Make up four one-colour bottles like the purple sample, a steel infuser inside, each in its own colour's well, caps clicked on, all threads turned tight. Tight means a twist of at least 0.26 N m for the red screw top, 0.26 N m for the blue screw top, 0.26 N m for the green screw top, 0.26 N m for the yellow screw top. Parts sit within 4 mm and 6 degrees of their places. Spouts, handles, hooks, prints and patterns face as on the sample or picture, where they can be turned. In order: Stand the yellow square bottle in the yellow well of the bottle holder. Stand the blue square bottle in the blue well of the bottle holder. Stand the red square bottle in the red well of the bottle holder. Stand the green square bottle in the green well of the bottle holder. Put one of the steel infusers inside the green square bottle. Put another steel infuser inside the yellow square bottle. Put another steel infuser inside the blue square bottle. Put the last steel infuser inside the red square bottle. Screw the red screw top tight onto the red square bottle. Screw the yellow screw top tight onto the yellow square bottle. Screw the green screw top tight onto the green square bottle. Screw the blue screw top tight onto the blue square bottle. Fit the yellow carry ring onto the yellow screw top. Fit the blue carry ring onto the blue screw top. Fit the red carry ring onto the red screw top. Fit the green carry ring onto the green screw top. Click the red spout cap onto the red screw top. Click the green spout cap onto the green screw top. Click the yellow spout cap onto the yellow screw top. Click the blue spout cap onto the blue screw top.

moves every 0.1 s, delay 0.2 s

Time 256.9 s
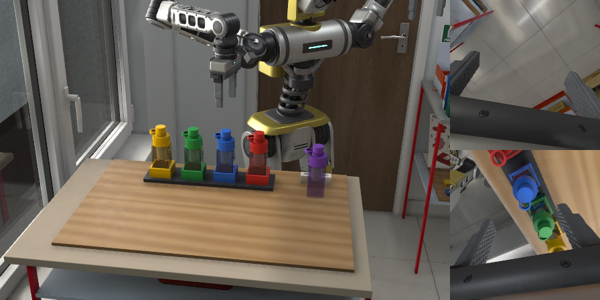C525 R499644648500600500461500408080e450592701 L657600723500600500587500549110e654567791

done
